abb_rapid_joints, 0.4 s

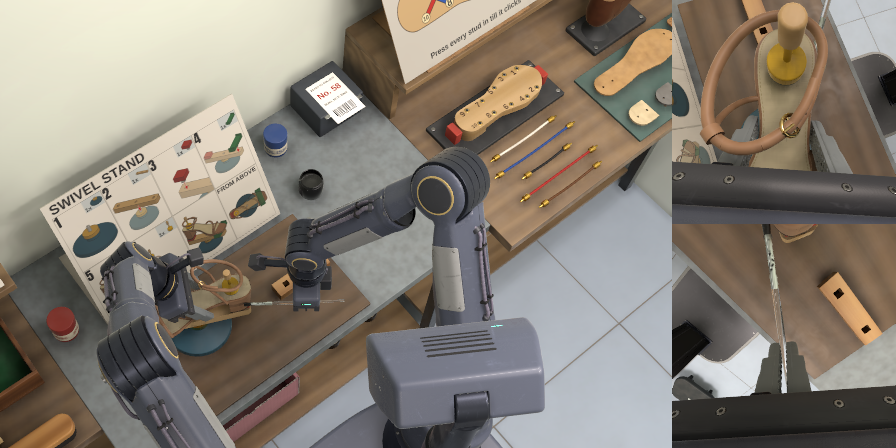R joints -1 38 11 114 -42 42 -7, 411 -141 933, -1 0 -100, 79 -61 -1, 5. L joints -12 60 -5 74 16 58 66, 529 10 926, -21 -46 -86, -91 41 0, 52. Torso joints 588. Base. Camera -161 325 2590, 35 -32 -88, -62 -78 4
T_ROB_R: MoveAbsJ [-0.9,37.8,11.5,113.8,-42.4,41.5,-6.9], vmax, fine, tool0;
T_ROB_R: g_MoveTo 4.9;
T_ROB_L: MoveAbsJ [-11.6,60.3,-5.2,73.7,16.5,58.0,66.0], vmax, fine, tool0;
T_ROB_L: g_MoveTo 51.9;
Set_torso [588.4];
Set_base [0.0,0.0,0.0];

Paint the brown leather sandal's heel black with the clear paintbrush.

T_ROB_R: MoveAbsJ [8.3,40.9,17.7,105.0,-45.5,47.7,-33.9], vmax, fine, tool0;
T_ROB_R: g_MoveTo 0.0;
T_ROB_L: MoveAbsJ [-11.6,60.3,-5.2,73.7,16.2,58.4,65.5], vmax, fine, tool0;
T_ROB_L: g_MoveTo 32.5;
Set_base [0.2,-0.1,0.0];
